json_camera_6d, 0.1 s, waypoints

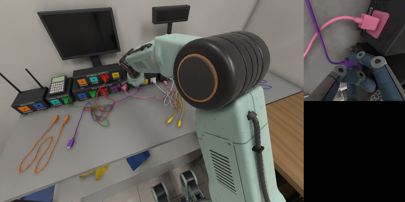R -88 -100 708, -4 22 98, -6 -97 22, 23, tips 0 29 102, 10 -9 141, -17 0 146. Base. Head -21 47. Camera 491, 0 -68 -73
{"arm": {"position": [-0.088, -0.100, 0.708], "rotation": [-0.997, 0.054, -0.050, -0.063, -0.975, 0.215], "gripper": 0.023, "thumb": [0.000, 0.029, 0.102], "index": [0.010, -0.009, 0.141], "middle": [-0.017, 0.000, 0.146]}, "base": [0.000, 0.000, 0.000], "head": [-0.360, 0.820]}

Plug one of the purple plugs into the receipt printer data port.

{"arm": {"position": [-0.092, -0.106, 0.711], "rotation": [-0.997, 0.056, -0.061, -0.066, -0.981, 0.180], "gripper": 0.008, "thumb": [0.000, 0.028, 0.102], "index": [-0.012, 0.000, 0.132], "middle": [0.009, -0.003, 0.134]}, "base": [0.000, -0.001, 0.000], "head": [-0.349, 0.820]}
